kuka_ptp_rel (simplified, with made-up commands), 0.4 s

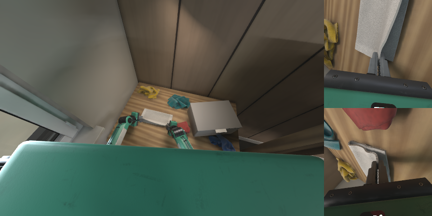R joints -7 -1 -24 85 -3 -36 116, 494 -33 837, 61 28 -74, -79 13 -60, 4. L joints -2 10 -8 82 33 -44 -110, 550 213 839, 55 -34 -77, -78 13 -61, 3. Torso joints 925. Base. Head 3 58. Camera 122 5 1702, 53 3 -85, 5 -100 0

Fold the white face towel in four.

R: PTP_REL {A1 -0.19, A2 -0.20, A3 0.10, A4 -0.81, A5 -0.49, A6 1.36, A7 0.03}
R: GRIP(6.0)
L: PTP_REL {A1 -0.16, A2 0.10, A3 -0.18, A4 -0.59, A5 0.63, A6 1.17, A7 -0.67}
L: GRIP(5.4)
